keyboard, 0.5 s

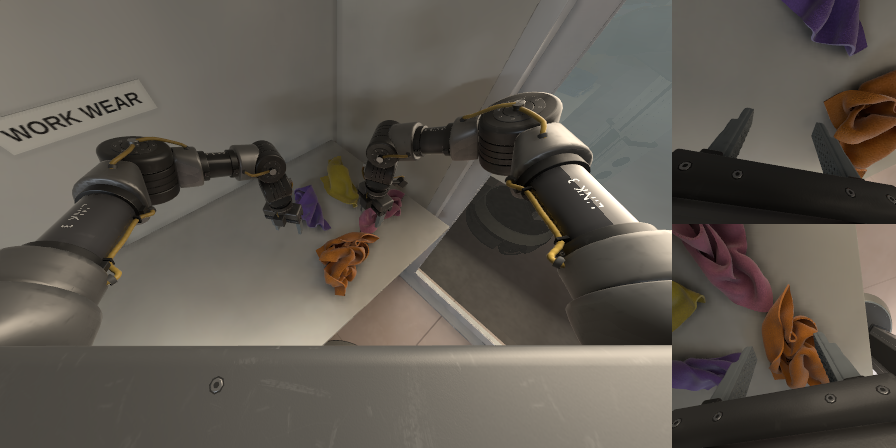R 117 610 446, 0 100 0, 54 0 -84, 69. L -162 651 421, 0 100 0, 98 0 -21, 70. Base. Head 0 56. Camera 787, 0 83 56, 100 0 0

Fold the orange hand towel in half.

R> d7 f11 w3 e2 x3 L> d9 f1 s4 q20 x3
